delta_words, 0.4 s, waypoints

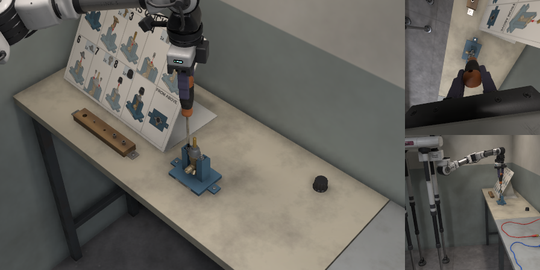R -38 765 940, 0 100 0, 21 0 98, 31. Base. Camera 1025, 0 69 72, 100 1 0

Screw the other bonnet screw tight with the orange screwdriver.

R left 1 down 3 near 2 cw 56 close 31
